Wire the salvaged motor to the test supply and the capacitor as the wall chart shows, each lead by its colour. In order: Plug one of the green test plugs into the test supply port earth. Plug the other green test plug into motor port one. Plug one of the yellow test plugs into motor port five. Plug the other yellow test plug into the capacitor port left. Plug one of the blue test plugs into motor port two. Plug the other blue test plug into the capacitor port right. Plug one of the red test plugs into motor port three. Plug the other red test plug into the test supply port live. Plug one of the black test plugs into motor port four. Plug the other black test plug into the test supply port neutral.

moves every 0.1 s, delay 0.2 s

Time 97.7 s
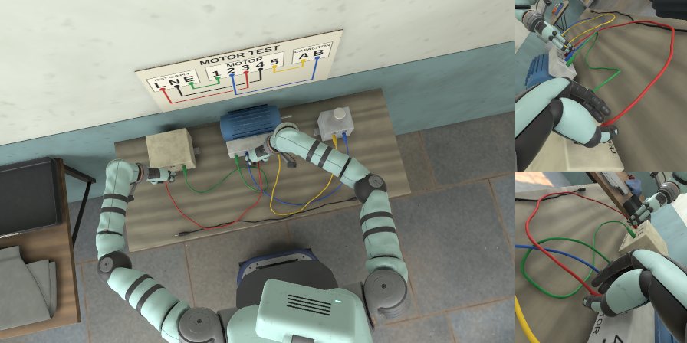C577 R491854342499600500402499481015t515526605i518554606m504553605e572802307 L412853327500600500402500480016t513474604i518446605m503446605e394793254

hold
Rt498505500i500493500m500496501 Lt499496500i500505500m500505500
R500499499m500495500 L500498499
Rt498504500m500495500 Li500505500m500505500
Rt499504499i500496499m500498499 Lt500500501i500501500m500501500
Rt499502500i500500499m500498500 Lt501497499i500503499m500501499
R501499500 L501499500t501492497i500505498m500503498
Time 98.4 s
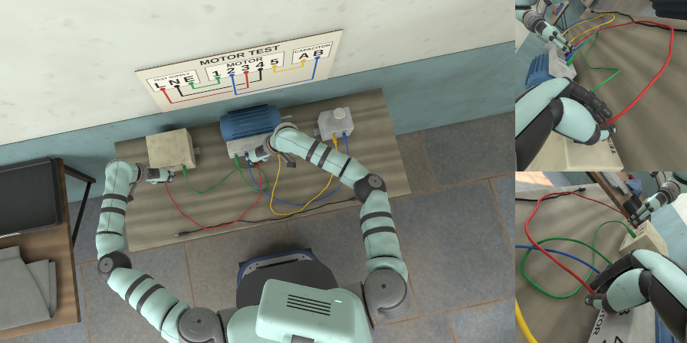C577 R490854342499600500402499480006t513530605i518548606m504549606e572802307 L412853327500600500402500480007t512471604i518451605m503451605e394793254

R501499501 L500499501t501489496i499507497m500505498
R502498503t499502499m500498499 L500498503
R502498505m500497499 L499497505
R501498506m500497498 L498497506
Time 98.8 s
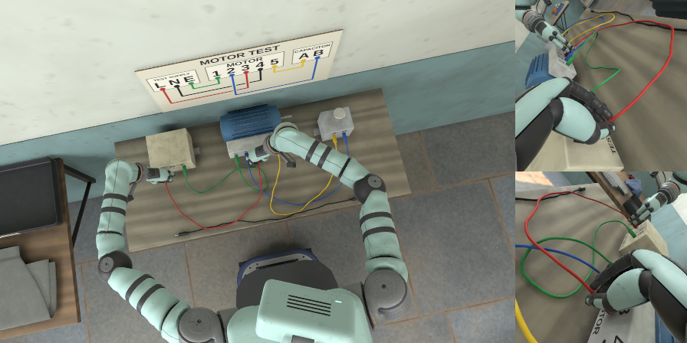C577 R490854343499600500402499480006t513530605i518548605m504549606e572802307 L411854327500600500402500480003t514469603i517454604m503451605e395793255

R501499507t497502499 L498498507i500505499
R500499508 L499499508
R500500508t494504498m500496498 L499499509
R500500507i500498500 L499499509
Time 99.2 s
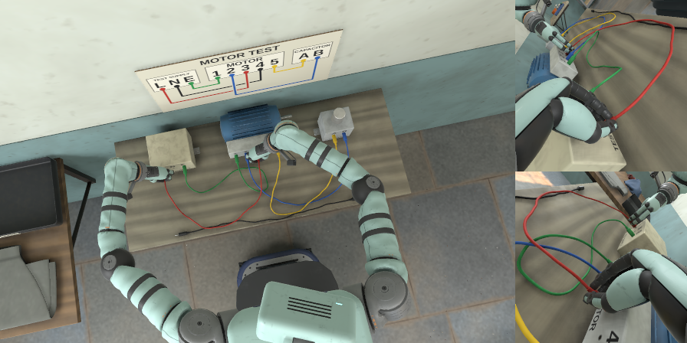C577 R490853345499600500402499480008t515529605i518549605m504550606e569801308 L411853328500600500402500481003t517468603i517454604m503451605e397794258

R500499505t500506498i500497499m500497499 L499499508
R499499503t502509498i499494498 L500499506
R499500502t503513496i499492497m500495498
R500500501 L499499505
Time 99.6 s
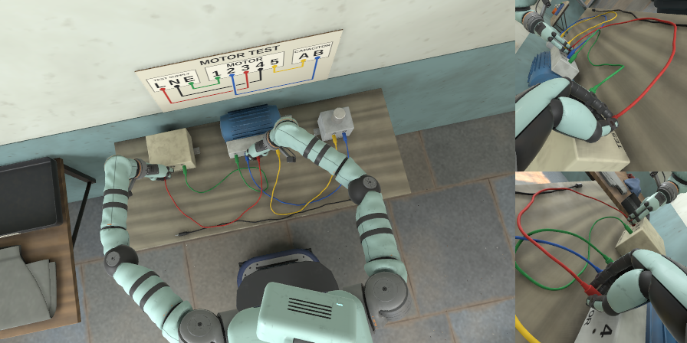C577 R490853347499600500402499480008t512529604i518549606m504550606e567801308 L411853330500600500402500481003t519468603i518454605m503451605e398794260

R502500499 L499499503
R502500497t501511497 L499499500
R502499495 L500499499
R502499494t503510497i500493498 L501499498
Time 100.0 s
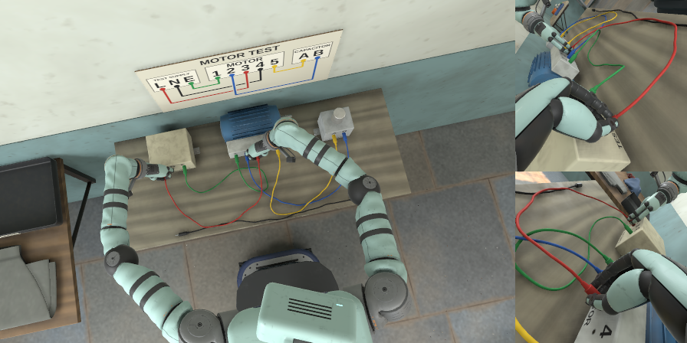C577 R490854346499600500402499481007t512530604i518549605m503549606e568801308 L411853330500600500402500481003t519468603i518454605m503451605e398794259

R501499495i500494498 L501498497
Rt503509497i500495498m500496498
hold
Rt502508498 Lt498492498
